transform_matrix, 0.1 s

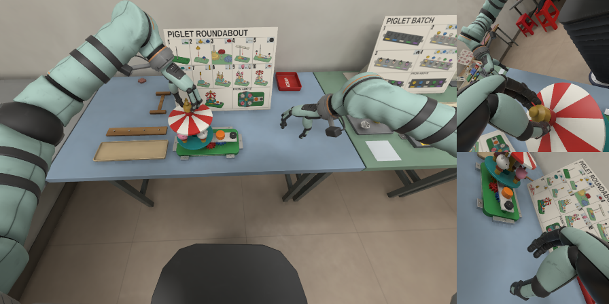R 514 -197 122, 0 0 -100, 70 71 0, 51, tips 13 8 105, 20 71 105, 5 71 106. L 544 128 189, 0 1 -100, 37 93 1, 24, tips 13 -20 105, 20 -57 105, 6 -56 105. Base. Head 1 46. Camera 171 1 518, 54 1 -84, 2 -100 0
right matrix: -0.713 0.701 -0.005 0.514 0.701 0.713 0.000 -0.197 0.003 -0.004 -1.000 0.122; gripper: 0.051; thumb: 0.013 0.008 0.105; index: 0.020 0.071 0.105; middle: 0.005 0.071 0.106
left matrix: -0.931 0.366 -0.003 0.544 0.366 0.931 0.008 0.128 0.005 0.006 -1.000 0.189; gripper: 0.024; thumb: 0.013 -0.020 0.105; index: 0.020 -0.057 0.105; middle: 0.006 -0.056 0.105
base: 0.000 0.000 0.000
head: 0.017 0.803

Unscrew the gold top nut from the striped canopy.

right matrix: -0.713 0.701 -0.005 0.513 0.701 0.713 0.000 -0.197 0.004 -0.003 -1.000 0.122; gripper: 0.050; thumb: 0.012 0.008 0.105; index: 0.020 0.070 0.105
left matrix: -0.997 0.079 -0.005 0.544 0.079 0.997 0.007 0.127 0.006 0.007 -1.000 0.189; gripper: 0.023; thumb: 0.013 -0.022 0.104; middle: 0.005 -0.056 0.105
